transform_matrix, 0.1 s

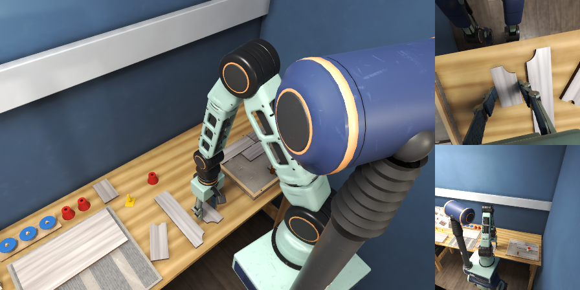R 343 87 25, 1 0 -100, -21 98 0, 56. Base. Camera -151 418 975, 56 -41 -72, -56 -83 4
matrix: -0.977 -0.213 0.006 0.343 -0.213 0.977 0.003 0.087 -0.007 0.002 -1.000 0.025; gripper: 0.056
base: 0.000 0.000 0.000

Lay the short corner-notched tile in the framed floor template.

matrix: -0.977 -0.211 0.006 0.343 -0.211 0.977 0.004 0.087 -0.007 0.002 -1.000 0.030; gripper: 0.046
